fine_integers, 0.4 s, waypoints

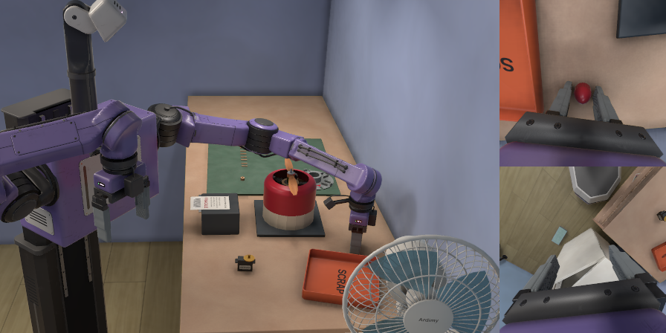R 375 -199 1137, 0 0 -100, 0 100 0, 94. L 590 469 813, 0 0 -100, -37 93 0, 41. Base. Camera 1163 -920 1803, -50 74 -45, 82 58 3
37455,-19938,113743,-23,31402,10,9400,59046,46927,81329,-5896,30853,-1,4129,0,0,0

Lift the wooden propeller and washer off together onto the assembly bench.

37462,-19924,113747,-24,31399,8,9400,59010,47005,83695,-5760,30880,-2,4162,-32,0,-2
